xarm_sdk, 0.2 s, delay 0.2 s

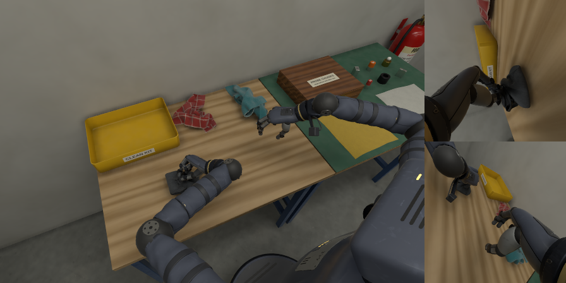R 501 -216 163, 13 11 -99, 75 64 17, 51, tips 15 14 125, 23 79 126, 6 80 125, -10 40 66, -21 39 60. L 587 126 61, 18 79 -59, -98 21 -2, 0, tips 14 -37 125, 25 -48 125, 6 -51 125, -10 -43 56, -22 -42 51. Base. Camera 159 264 875, 49 -32 -81, -56 -83 -1
right.set_servo_cartesian([501.1, -216.1, 163.2, 170.1, -0.2, 130.3])
right.set_gripper_position(449)
right.move_thumb(15.3, 13.7, 124.7)
right.move_index(23.4, 79.3, 125.9)
right.move_middle(6.0, 79.5, 125.0)
right.move_ring(-10.2, 40.3, 66.1)
right.move_little(-21.4, 38.8, 59.8)
left.set_servo_cartesian([587.3, 126.3, 60.6, -178.1, 53.9, -100.8])
left.set_gripper_position(0)
left.move_thumb(14.4, -37.1, 125.0)
left.move_index(24.8, -48.3, 125.1)
left.move_middle(6.3, -50.7, 125.4)
left.move_ring(-10.1, -43.2, 55.8)
left.move_little(-21.9, -42.0, 50.9)
base.move(0.0, 0.0, 0.0)

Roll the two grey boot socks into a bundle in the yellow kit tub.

right.set_servo_cartesian([501.1, -216.2, 163.0, 170.1, -0.2, 130.3])
right.move_thumb(15.4, 13.8, 124.7)
right.move_index(23.4, 79.5, 125.9)
right.move_middle(5.9, 79.5, 124.8)
right.move_ring(-10.2, 40.3, 66.2)
right.move_little(-21.1, 38.8, 59.8)
left.set_servo_cartesian([586.6, 119.3, 61.8, -177.9, 63.5, -100.6])
left.move_thumb(16.2, -55.0, 118.6)
left.move_index(21.5, -40.1, 122.0)
left.move_middle(5.5, -44.3, 122.0)
left.move_ring(-10.3, -43.5, 55.6)
left.move_little(-21.3, -41.1, 51.5)
